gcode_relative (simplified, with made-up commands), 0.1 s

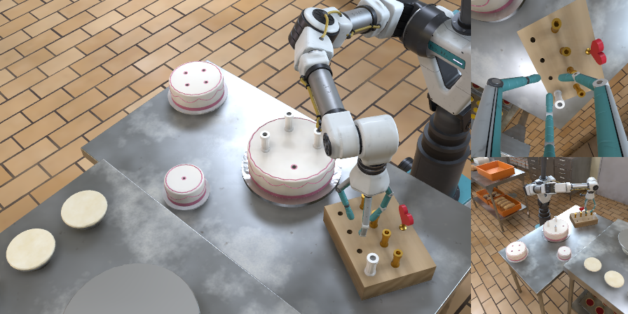R 583 172 161, -1 0 -100, -26 96 0, 41, tips 0 -27 199, 24 13 199, -23 13 200. Base. Camera 1246 674 1292, -37 -56 -74, -80 60 -6

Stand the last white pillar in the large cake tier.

G91 G1 X6.7 Y15.3 Z-1.7 A0.0 B0.0 C0.0 S40.9
